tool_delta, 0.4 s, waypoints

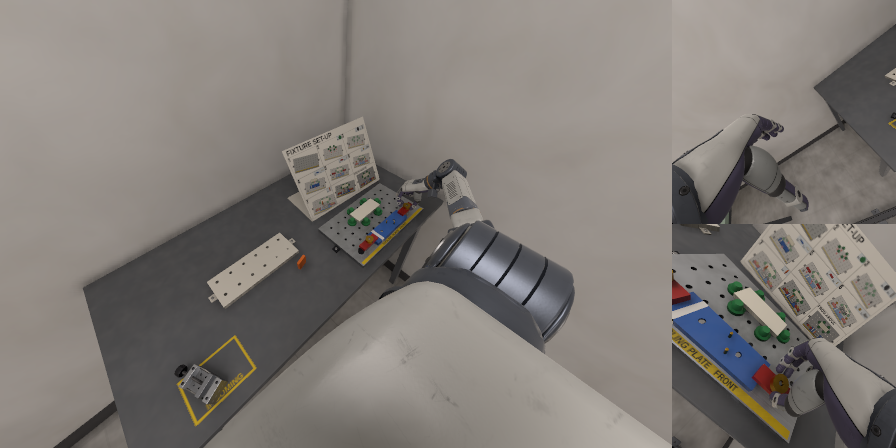R 290 657 653, 1 100 0, -82 1 57, 28, tips 15 24 125, 24 67 125, 7 67 125, -10 41 66, -22 40 59. L -561 237 -238, 0 100 0, 71 0 -71, 96, tips 15 12 123, 21 -106 124, 4 -106 125, -13 -107 122, -28 -104 102. Base. Head -45 50. Camera 721, 0 77 64, 100 0 0

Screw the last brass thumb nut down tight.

R499500499499501460495t500499500i500494500m500492500r500500500l500500500 L500500500 E501500
